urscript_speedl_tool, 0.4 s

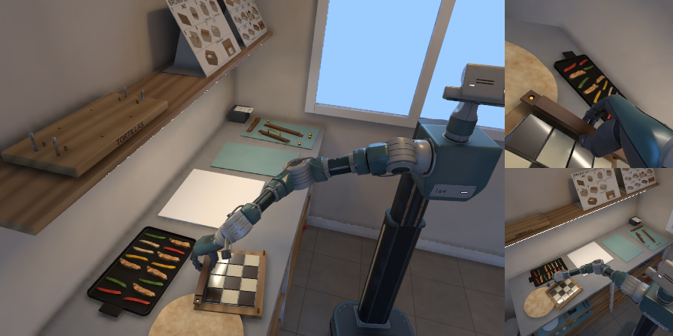R -127 942 852, -2 100 4, -99 -2 12, 19, tips 15 30 124, 23 63 126, 7 64 125, -10 43 56, -22 42 51. Base. Camera 1009, 2 53 84, 100 -3 0

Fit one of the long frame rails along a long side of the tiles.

speedl(in_tool([0.004, -0.001, 0.006, 0.00, 0.00, 0.00]), a=5)
rq_move(244)
set_thumb([0.000, 0.000, 0.000])
set_index([0.000, 0.000, 0.000])
set_middle([0.000, 0.000, 0.000])
set_ring([0.000, 0.000, 0.000])
set_little([0.000, 0.000, 0.000])
set_base([0.000, 0.000, 0.000])
